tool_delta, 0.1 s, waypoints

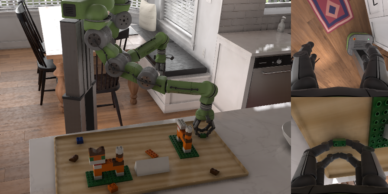R 331 956 1466, 0 100 0, -100 0 -8, 24, tips 18 -20 145, 18 20 146, -18 5 139, -18 -5 139. L 131 909 2136, 0 100 0, -20 0 -98, 126, tips 18 74 147, 18 -74 147, -18 -74 147, -18 74 147. Base. Camera 982, 1 46 89, 100 -3 0

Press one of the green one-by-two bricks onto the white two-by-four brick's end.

R500500481499500500486t500536480i500451468m500470481r500530481 L500500500 B500500500
